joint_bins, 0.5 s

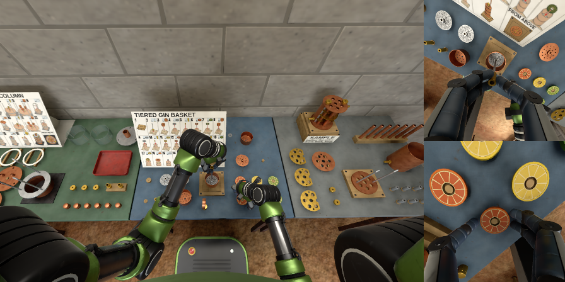R joints -9 -25 112 27 -56 134, 341 -141 23, 0 -2 -100, -70 -71 1, 54, tips 0 -37 146, 12 35 146, -12 35 146. L joints -29 1 119 20 -89 149, 421 -4 197, -2 6 -100, 43 -90 -6, 2, tips 0 10 145, 12 -9 146, -12 -10 146. Torso joints 741. Base. Head 0 58. Camera 101 -1 912, 53 0 -85, 0 -100 0

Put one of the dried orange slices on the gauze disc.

128 128 128 128 128 128 111 128 128 128 128 128 128 128 128 128 128 121 111 129 149 121 0 128 128 128 128 128 128 128 128 128 128 128 128 128 128 128
